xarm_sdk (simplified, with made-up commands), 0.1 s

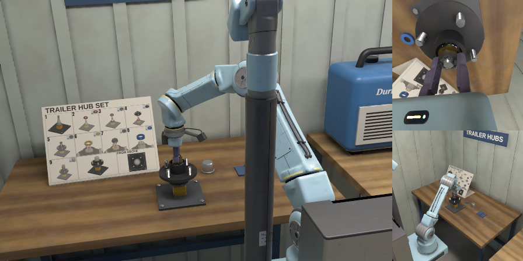R 571 273 155, 0 0 -100, -98 19 0, 27. Base. Camera -688 385 791, 91 -13 -39, -16 -99 -4
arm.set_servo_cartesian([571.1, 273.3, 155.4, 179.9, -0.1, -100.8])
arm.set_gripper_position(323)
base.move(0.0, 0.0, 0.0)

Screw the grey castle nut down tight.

arm.set_servo_cartesian([572.0, 278.4, 155.4, 180.1, -0.6, -127.3])
arm.set_gripper_position(0)
